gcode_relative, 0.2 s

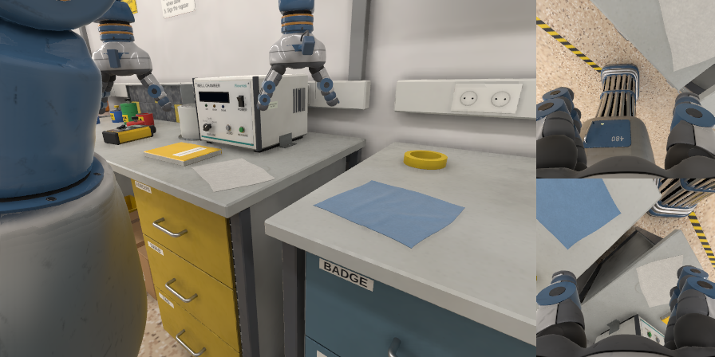R 394 -426 1082, 0 0 -100, 0 100 0, 115, tips 0 -72 116, 15 70 117, -15 70 117. L 439 -85 1082, 0 0 -100, 0 -100 0, 115, tips 0 72 116, 15 -71 117, -15 -71 117. Camera -198 -318 1135, 93 -7 -35, -9 -100 -4

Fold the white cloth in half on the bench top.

T1 G91 G1 X0.4 Y-0.1 Z-0.4
T2 G91 G1 X0.4 Y-0.1 Z-0.4
